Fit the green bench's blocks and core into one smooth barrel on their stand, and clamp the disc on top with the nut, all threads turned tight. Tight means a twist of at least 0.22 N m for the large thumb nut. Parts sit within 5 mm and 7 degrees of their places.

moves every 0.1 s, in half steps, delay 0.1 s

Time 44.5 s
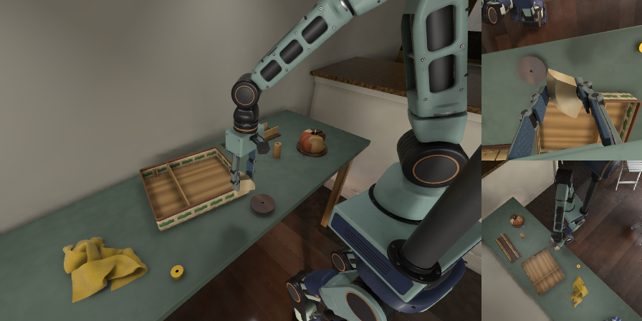C536 R501613378495600501430497429052e568487359

R588500584502526504500
R590500584500528504500
R590500582500528502500
R588500582500528502500
R586500582500528504500
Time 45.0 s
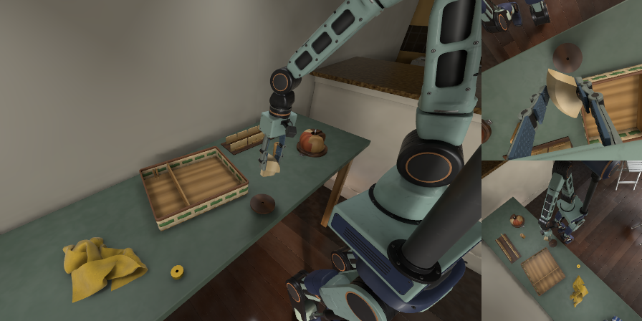C536 R528614404492600503412494452052e583483361

R586500582500526504500
R588500584500528504500
R588498584500528504500
R588498582500528504500
R588500582500526504500
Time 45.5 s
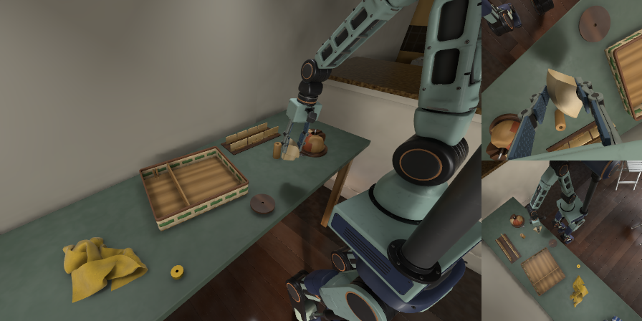C536 R551613427488599505403489477052e589483367

R586500582498526504500
R586500582498528504500
R588500582500528504500
R588498582500526506500
R586498582498526506500
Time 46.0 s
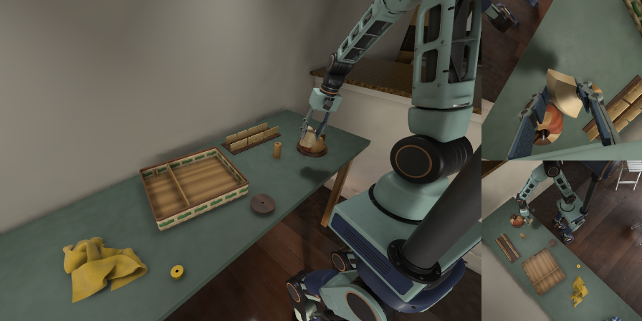C536 R575613451484598506401483502052e592487379

R588500586498528506500
R586500584498528504500
R588498584498528504500e515534563
R586500582498526506500
R582506578498526506500
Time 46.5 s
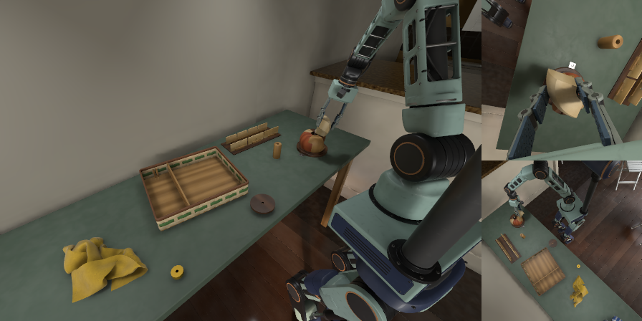C536 R599614474480598508406479528052e597496398

R564532560498520504500
R539558537500512502500
R517572519
R504574506
R498560498
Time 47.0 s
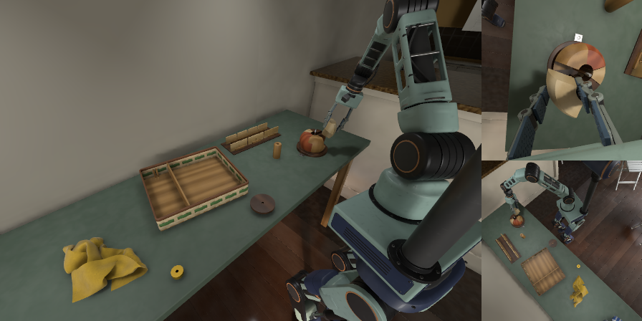C536 R609629484478597509410477538052e602507411

R498542498
R498520500
hold
hold
R500498498
R500500498
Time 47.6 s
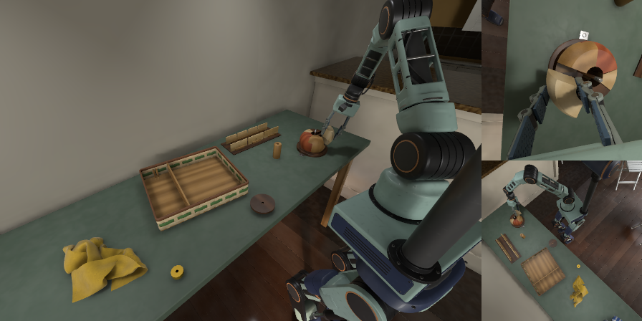C536 R609634484479597509410477538052e602510413

R500510498500502500500
R500520498500504500500
R498524500
R494520504
R490514505
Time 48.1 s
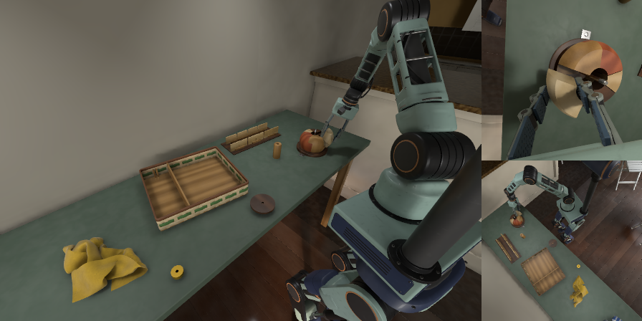C536 R608639484479597509411477539052e602512415

R488508505
R488506505
R490508505
R494510504
R498508502
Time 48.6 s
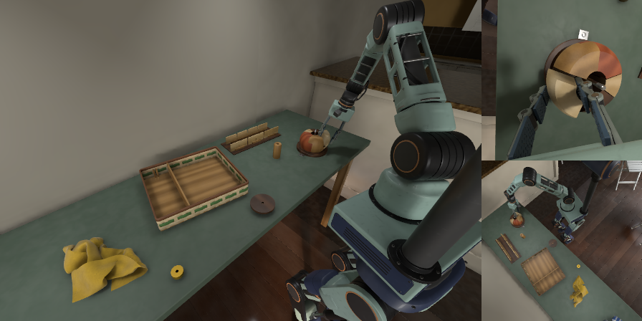C536 R605642485479597509411477539052e601513417

R500506500
R500504500
hold
R500502500
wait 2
R500502500500500500504
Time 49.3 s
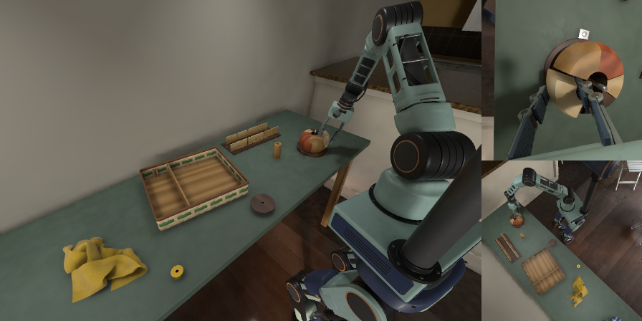C536 R605643485479597509411477539052e601514417

hold
R502494500
R504480498
R508468495
R508464495
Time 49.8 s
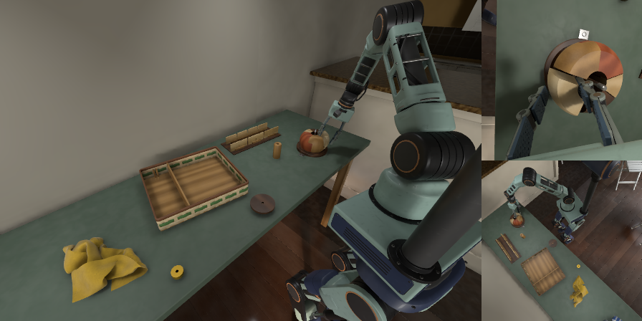C536 R606640485479597509411477539056e601512415

R510460495
R510456495
R512446495
R514436493
R493448492
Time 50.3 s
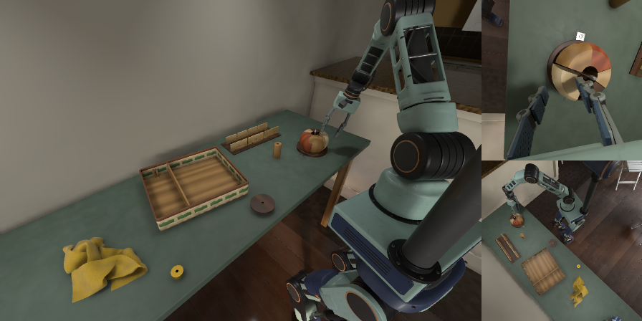C536 R609627484479597509411477539056e602505409

R457476491498500496500
R421496490495500492500
R399500487495500490500
R391500484495500490500
R389500486495500490500
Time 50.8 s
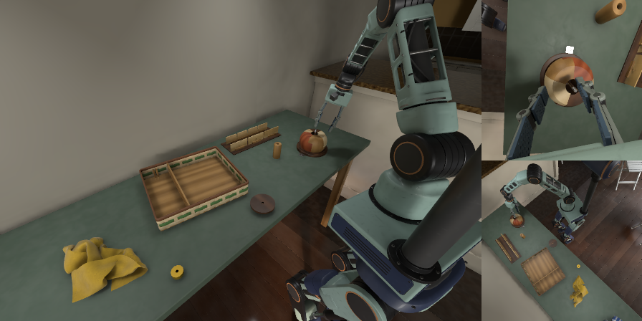C536 R591622480484599507410483540056e589501404

R391500486495500490500
R391500486495500490500e429510485
R391498486495500490500
R391498486495500490500
R399508485495500490500
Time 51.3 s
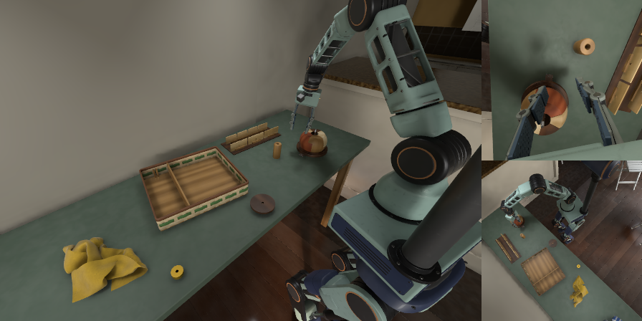C536 R564622476493600503409492540056e574503400

R407522487495500492500
R429534491498500494500
R460542497
R484534499
R496516500
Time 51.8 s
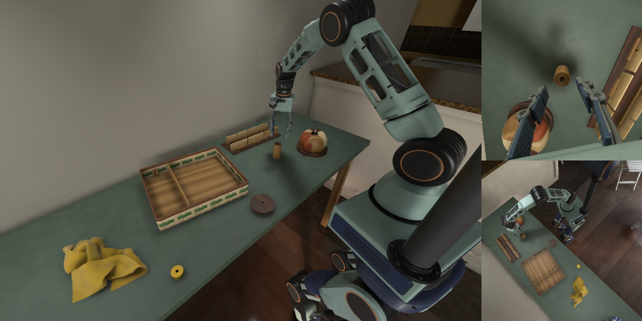C536 R542628473501600500408500540056e560511400

hold
R502500500
hold
R500500500
R500502500
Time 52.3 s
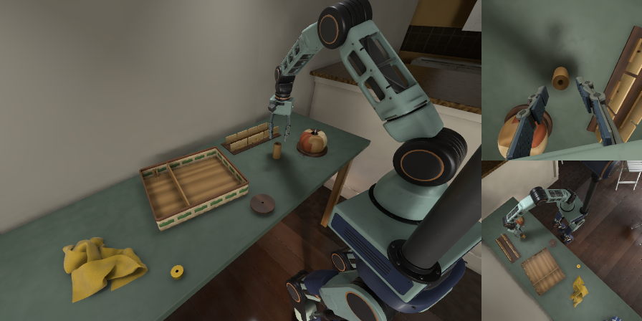C536 R542631473500600500409500540056e560512401

R500516498
R502532496
R502536496
R502530498498500500460
R500516500500500500460
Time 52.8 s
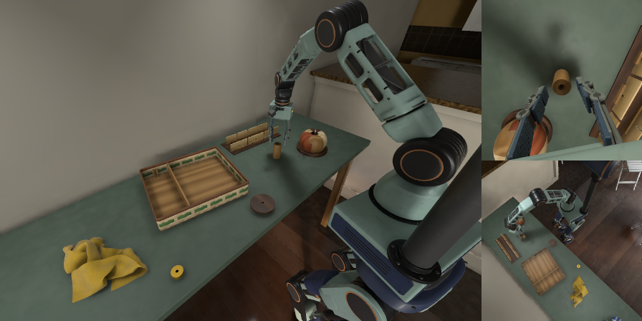C536 R542637472500600500409500540055e559515403

R498504500500500500460
R498498498500500500460
R500500500500500500490
R500506500500500500490
R500510500500500500472
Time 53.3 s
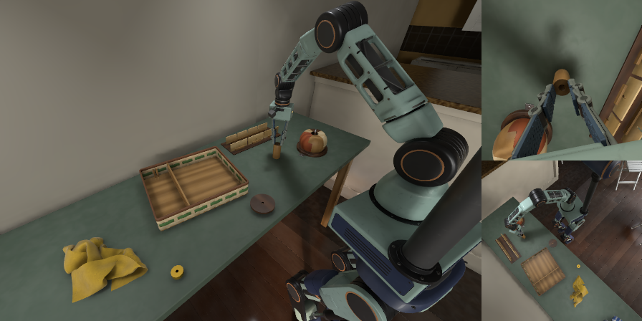C536 R542637472500600500409500540028e559514403

hold
hold
hold
hold
hold
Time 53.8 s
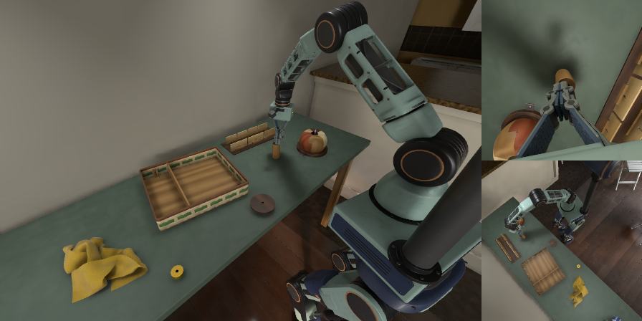C536 R543637472500600500409500541000e559514403

hold
R500502502500500500500
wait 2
R498502500
hold
R498500500
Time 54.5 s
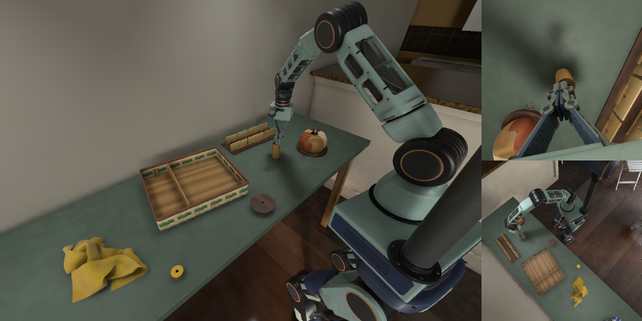C536 R543637472500600500409500541000e559514403

R500498500
R500492500500500500540
R500484500500500500540
R500478500500500500540
R500474498500500500540
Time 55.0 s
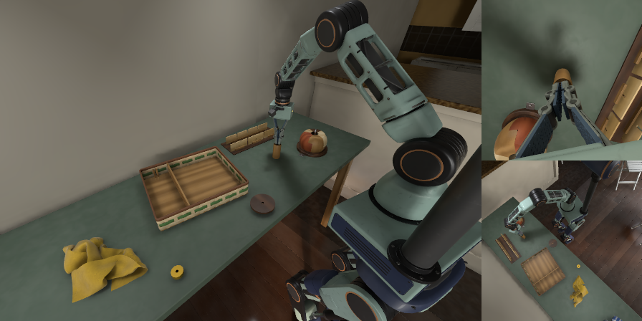C536 R542635472500600500409500541014e559513402

R500476498500500500535
hold
R500498500
hold
hold
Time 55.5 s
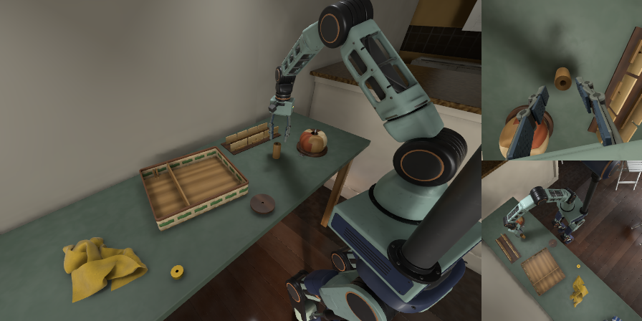C536 R542631472500600500409500540056e560511400

R498520500
R496538502
R496540502
R498528500500500500477
R500514500
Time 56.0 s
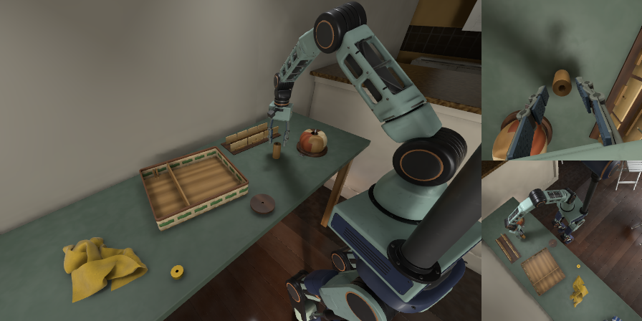C536 R542638472500600500409500541056e558514403

hold
hold
hold
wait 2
R500500498500500500495
hold
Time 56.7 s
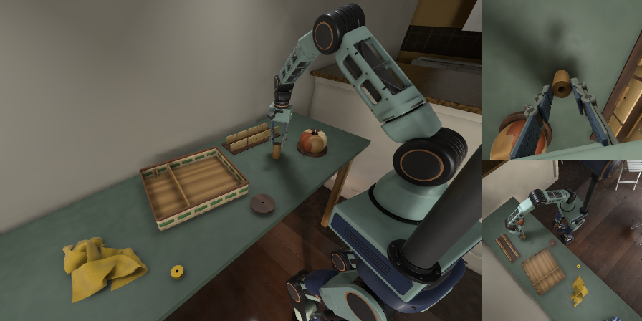C536 R542639472500600500409500541037e558515403

hold
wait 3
R500476500
R500448500
R500420500
R502402500
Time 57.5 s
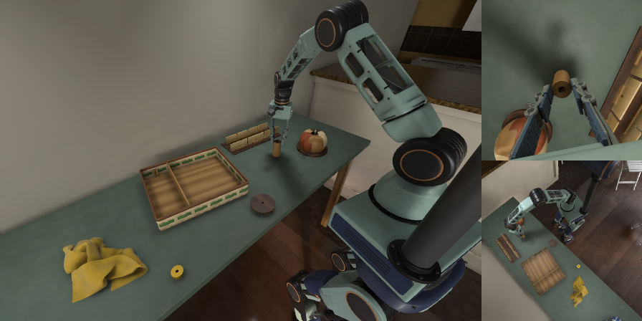C536 R542631472500600500409500540037e560510400

R508392501
R517392507
R549422519
R586458530
R607484538
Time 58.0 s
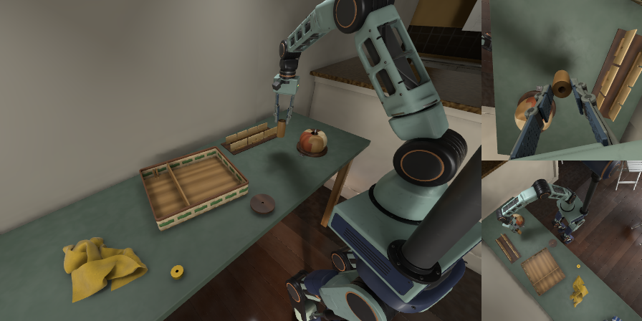C536 R549606475500600500409500540037e569502395

R607496538
R607500538
R607500538
R603500537
R595502533
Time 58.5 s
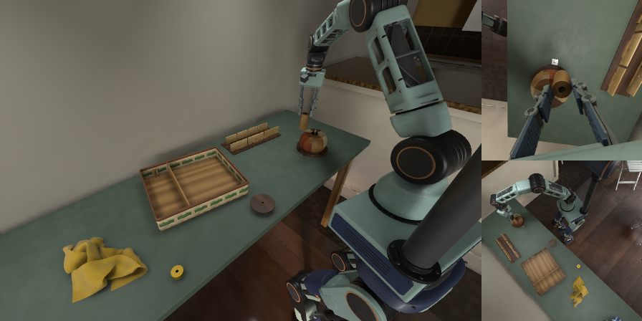C536 R579605486500600500409500540037e580504404

R570508525
R545514515
R519510507
R504504502
hold
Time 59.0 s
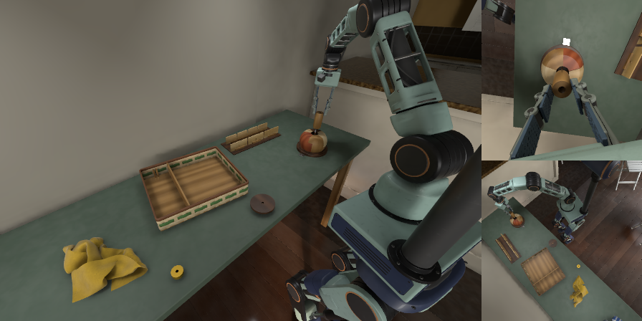C536 R592607491500600500409500540037e584507408

hold
R498508498
R496514498502500500500
R494518498
R496518500
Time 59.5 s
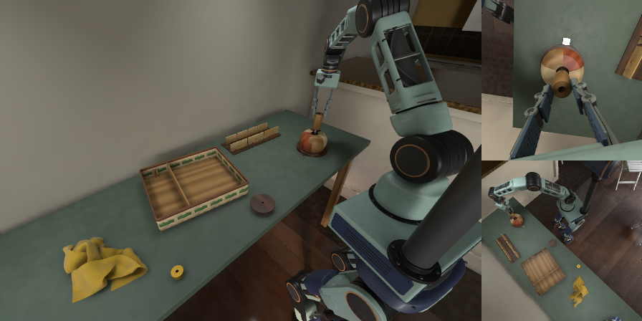C536 R592609491500600501409500540037e584507408

R498526500
R498530500
R498520500
hold
hold
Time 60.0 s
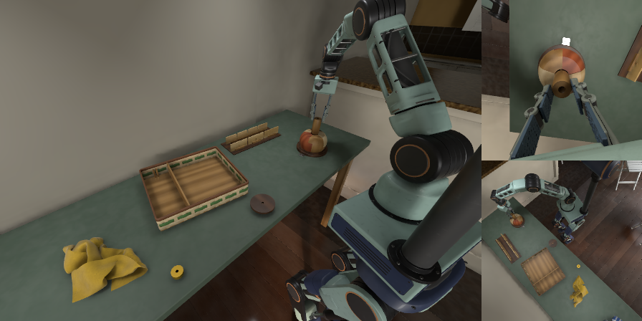C536 R591615491500600501409500540037e583509410

hold
R500502500
R500506500
R500510502
R500512502
R500512500
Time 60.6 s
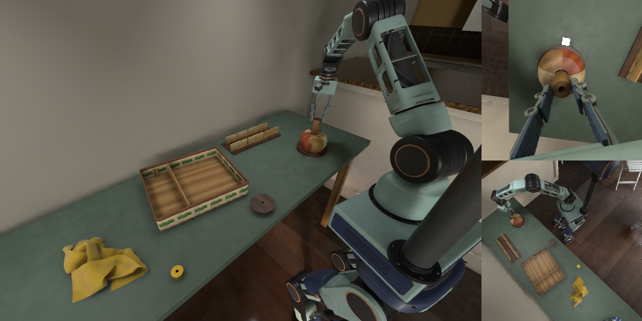C536 R591616491500600501408500540037e583509410

R502500500
hold
hold
hold
hold
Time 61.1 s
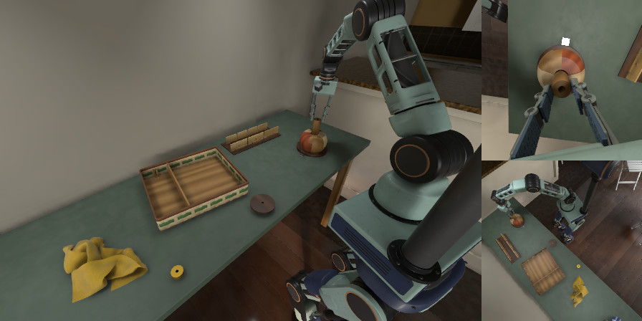C536 R591616491500600501409499540037e583509410

hold
R502500500500500500500
R504500500500500502500
R504504500500500504500
R504508500
R502512500
R500518500
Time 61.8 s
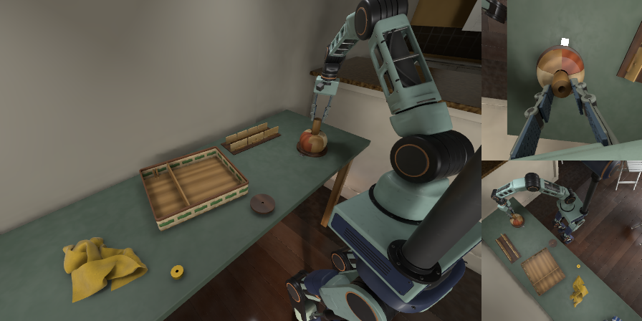C536 R592616491497600501409497540037e585509410

R500500502500500500500
hold
R500500500
hold
hold
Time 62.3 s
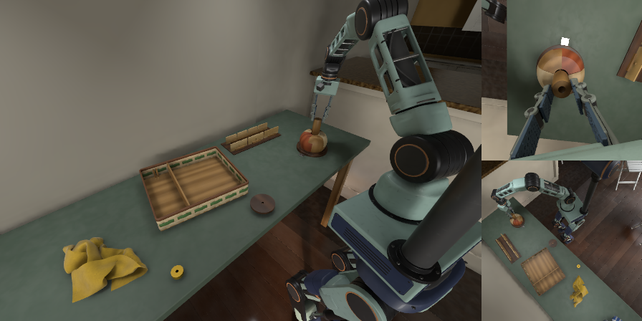C536 R592616491497600501409497541037e585509410

hold
hold
R500498500498500500500
R500498502496498502500
R500500502496486502500
R500502500498472500500
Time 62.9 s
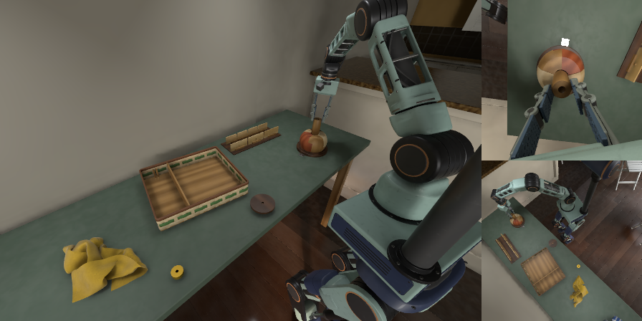C536 R592616491497600500408497540037e585509411

R500502500500466500500
R498502500500464500500
R500502500500464500500
R500502500500464500500
R500504500500464502500
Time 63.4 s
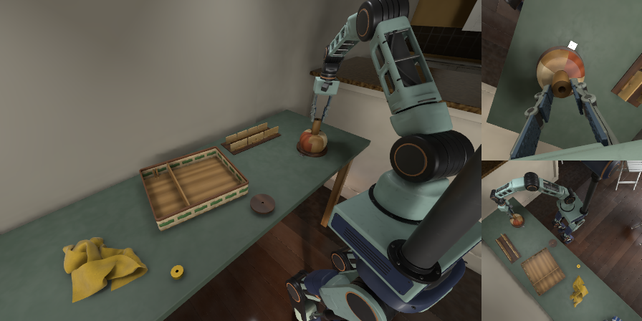C536 R592617491497600498400497507037e588510412

R500506500500466502500
R500508500500472500500
R500508500500478500500
R500508500500486500500
R500510500500492500500
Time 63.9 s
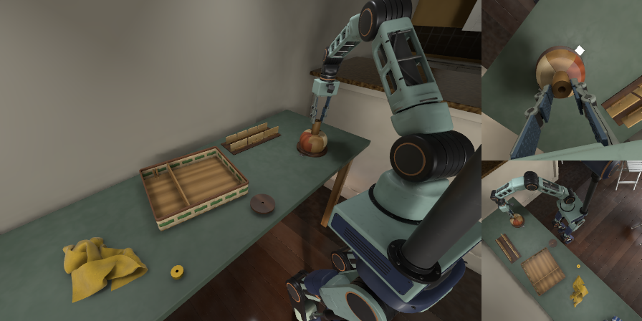C536 R592618491497600497402497480037e590511413

R500512500500496500500
R500512500500498500500
R500510500
R500510500
R500510500
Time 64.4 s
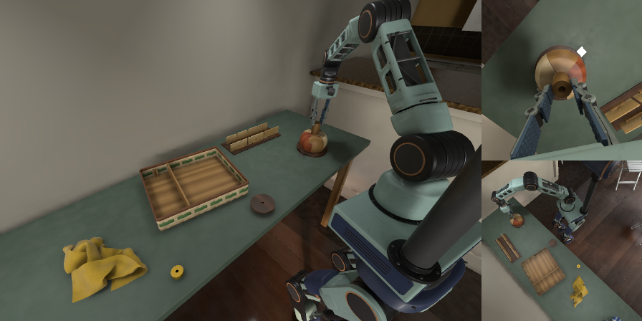C536 R592621491497600497403497477037e590512414

R500510500
R500510500
R500510500
R500510500
R500510500
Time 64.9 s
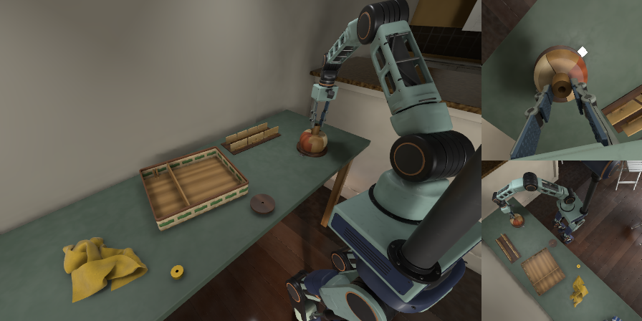C536 R592624491497600497403497477037e590513415

R500510500
R500512500
R500512500
R500510500
R500510500
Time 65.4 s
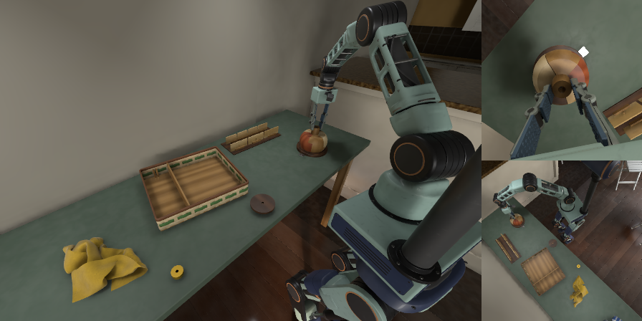C536 R592627491497600497403497477037e590514416

R500510500
R500510500
R500510500
R500510500
R500510500
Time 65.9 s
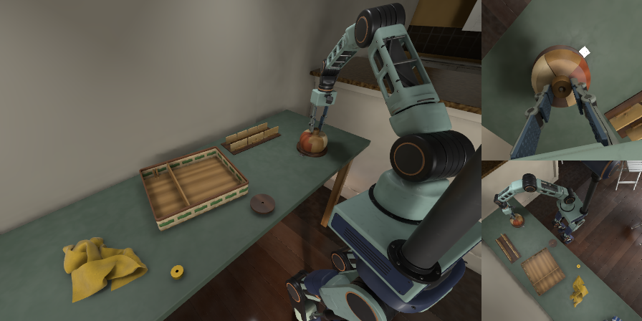C536 R592630491497600497403497477037e590515417

R500510500
R500510500
R498506500
hold
hold
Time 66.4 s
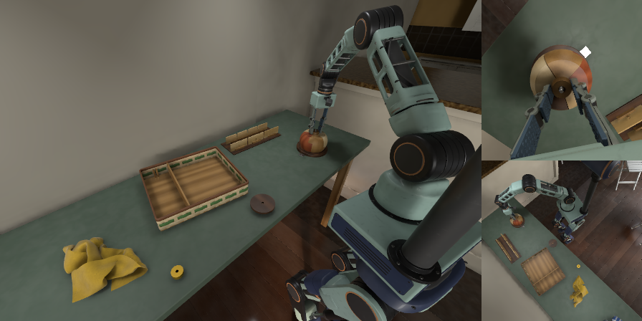C536 R592632491497600497403497477037e589516417

R500500500500500500510
R500500500500500500509
hold
R500500500
R500492500
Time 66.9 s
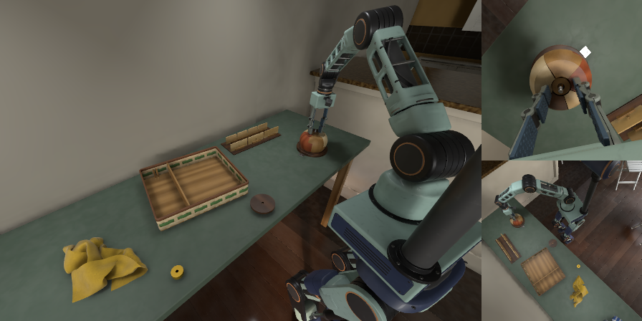C536 R592632491497600497403497477046e589516417

R500478500
R500464500
R500458500
R489466483500500500540
R467484454500500500540
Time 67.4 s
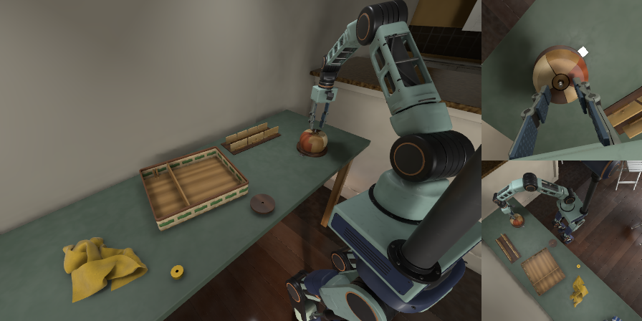C536 R592624491497600498403497477046e590513415

R443496428500500500540
R429498411500500500540
R425498401500500498540
R425500399500500498537
R425500399
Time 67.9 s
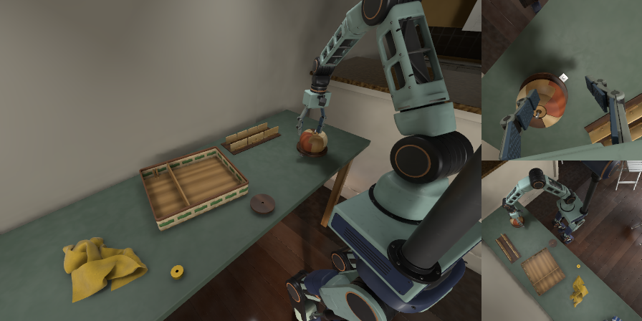C536 R573623465498600499403498477105e582498397

R425500399
R423498399
R425498401
R425500401500498498500
R425500401
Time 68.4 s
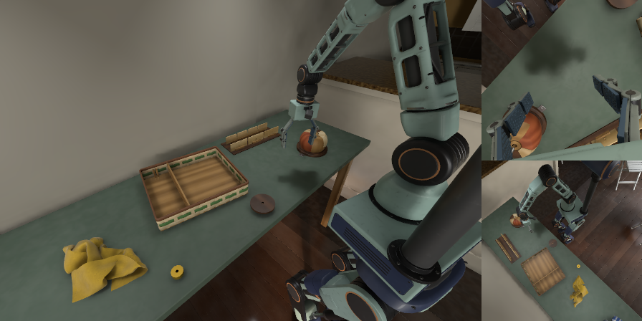C536 R553623437499600499403499477114e577490380

R425498401
R425498401
R425500401
R427500403500500500500
R425500401
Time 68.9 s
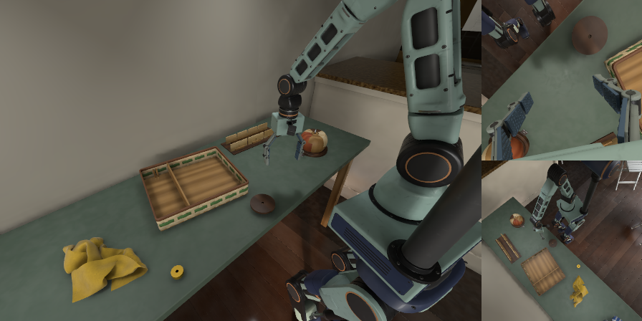C536 R535623412500600499403500477114e574487369

R427506403e471500462
R438526418e458510477
R454556439498500500500e444524498
R471578466e437534517
R487586487500500500500e438540529
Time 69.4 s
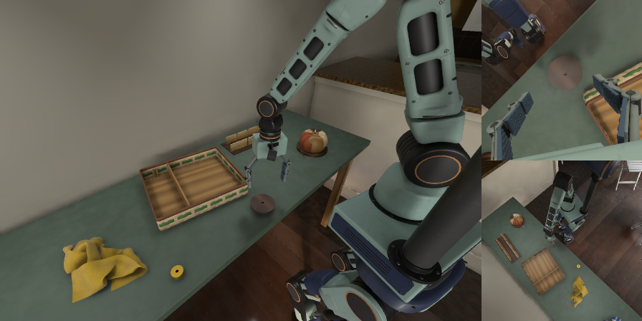C536 R519634390501600500403501477114e561491362

R498574498e448536530
R500554500
R500532500
R500514500
hold
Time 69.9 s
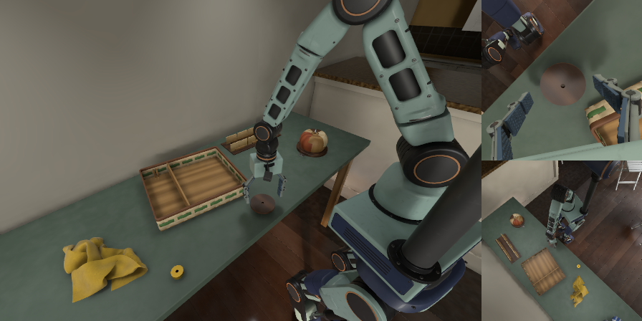C536 R519647389501600500403501477114e551498367

hold
R500516504500500502500
R499534508
R499538508
R498530504500500500476
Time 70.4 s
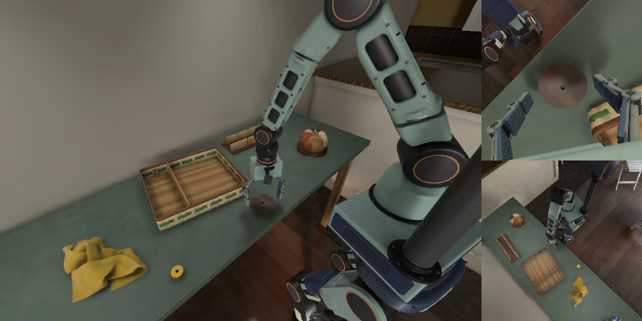C536 R518652390500600500403500477114e548501370

R500518500
hold
hold
hold
hold
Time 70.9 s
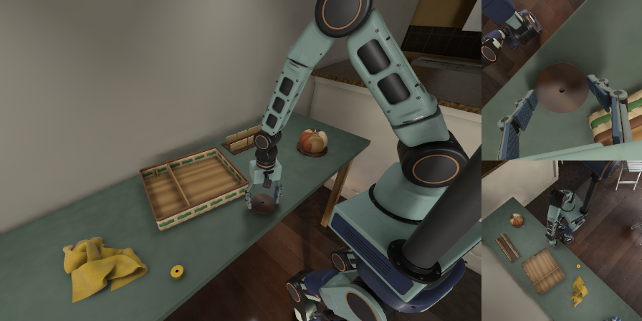C536 R518655390500600500403500477095e547503371

R500500500500500500493
R500500500500500500504
hold
hold
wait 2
R500474500
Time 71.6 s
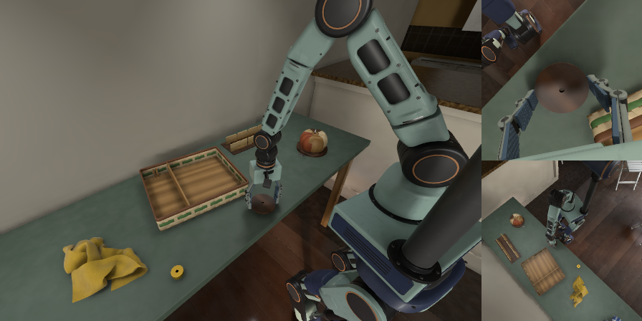C536 R518655390500600500403500477095e547503371

R502446500
R502418500
R502402502
R511394515
R526404532
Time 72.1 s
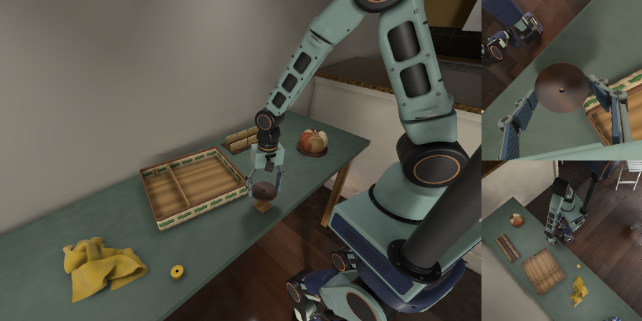C536 R519632392500600500403500477095e562490363

R546442561
R562476584
R571496595
R571500593
R573502593
